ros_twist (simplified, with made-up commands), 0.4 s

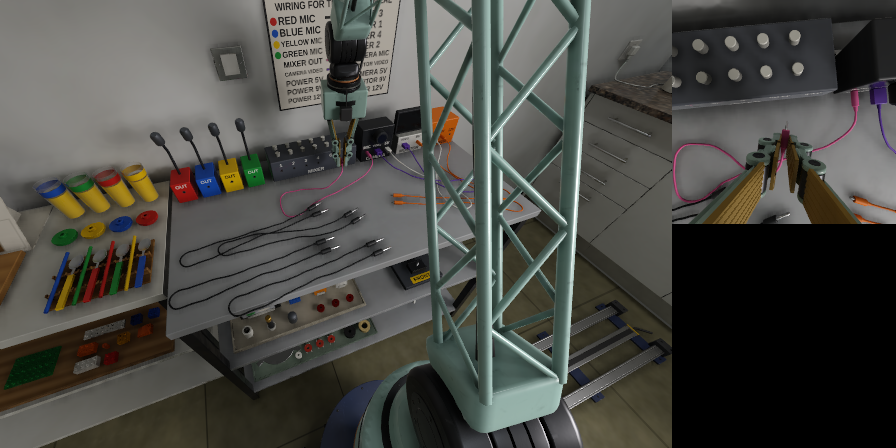R 761 -124 94, 6 -2 -100, -25 -97 0, 10. Base. Head -22 47. Camera 54 181 607, 63 -25 -74, -37 -93 0

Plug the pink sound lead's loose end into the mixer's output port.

twist: {linear: {x: 0.032, y: -0.002, z: -0.041}, angular: {x: -0.01, y: 0.00, z: 0.53}}
gripper: {position: 0.000}
cmd_vel: {linear: {x: 0.000, y: 0.000}, angular: {z: 0.000}}
head: {pan: 0.00, tilt: 0.00}
